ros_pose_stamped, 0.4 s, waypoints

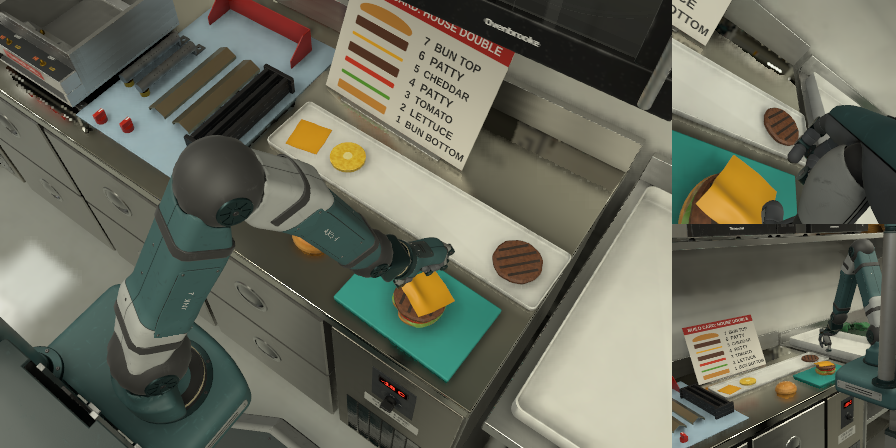R 496 -190 134, 5 -2 -100, 90 -43 5, 28, tips 16 18 107, 16 77 107, 6 44 74. Base. Camera -46 -446 1207, 42 35 -84, 61 -79 -3
pose: {position: {x: 0.4958, y: -0.1903, z: 0.1338}, orientation: {x: 0.845, y: 0.534, z: 0.014, w: 0.023}}
gripper: {position: 0.0276}
thumb: {thumb_x: 0.0163, thumb_y: 0.0177, thumb_z: 0.1066}
index: {index_x: 0.0161, index_y: 0.0767, index_z: 0.1075}
middle: {middle_x: 0.0062, middle_y: 0.0437, middle_z: 0.0744}
base: {forward: 0.0000, left: 0.0000, turn_left: 0.000}

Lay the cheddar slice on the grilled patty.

pose: {position: {x: 0.4960, y: -0.1904, z: 0.1238}, orientation: {x: 0.845, y: 0.535, z: 0.011, w: 0.019}}
gripper: {position: 0.0184}
thumb: {thumb_x: 0.0163, thumb_y: 0.0227, thumb_z: 0.1066}
index: {index_x: 0.0170, index_y: 0.0667, index_z: 0.1075}
middle: {middle_x: 0.0062, middle_y: 0.0437, middle_z: 0.0746}
